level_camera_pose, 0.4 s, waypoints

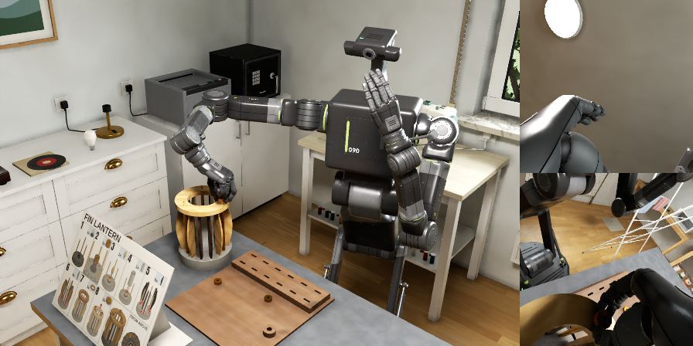R -121 805 1465, 0 100 0, 98 0 -19, 17, tips 15 29 124, 24 61 125, 6 62 126, -10 40 61, -21 40 55. L 327 432 1433, -34 -53 78, 22 76 61, 96, tips 15 12 123, 21 -106 124, 4 -106 125, -13 -107 122, -28 -104 102. Base. Camera 1885, 0 44 90, 100 0 0
R470701616500600500598500481017t500500500i500500500m500500500r500500500l500500500 L582608608466447578522576561096t500500500i500500500m500500500r500500500l500500500 B500500500

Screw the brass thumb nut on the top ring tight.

R470701617500600500544500410002t502514496i499494498m499492497r500501496l500501497
